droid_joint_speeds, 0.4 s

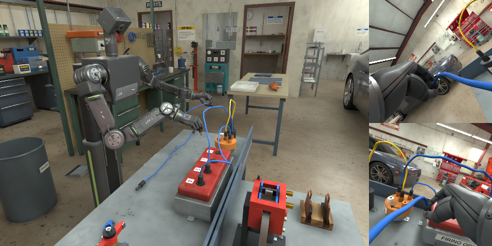R joints 17 5 -45 108 -19 -64 66, 521 54 194, 39 40 -83, 92 -18 35, 3, tips 12 29 104, 13 53 105, 5 37 53, -8 35 48, -18 35 43. L joints -43 56 22 116 -26 -23 86, 452 479 208, 63 16 -76, -75 -14 -65, 11, tips 13 -26 104, 20 -49 105, 5 -50 104, -8 -36 47, -18 -35 43. Torso joints 825. Base. Camera 892 -1021 647, -37 86 -35, 92 38 -2

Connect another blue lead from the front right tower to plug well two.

[0.66, -0.18, -0.13, -0.92, 0.72, 0.22, 0.45, 1.00, 0.000, 0.000, 0.000, 0.000, 0.000, 0.000, 0.000, 0.000, 0.000, 0.000, 0.000, 0.000, 0.000, 0.000, 0.000, 0.51, 0.71, -0.63, -0.36, 0.51, -0.18, 0.13, 1.00, 0.000, -0.004, -0.003, 0.000, 0.002, -0.002, 0.000, 0.002, -0.003, 0.000, 0.000, 0.000, 0.000, 0.000, 0.000, 0.000, 0.000, 0.000, 0.000]
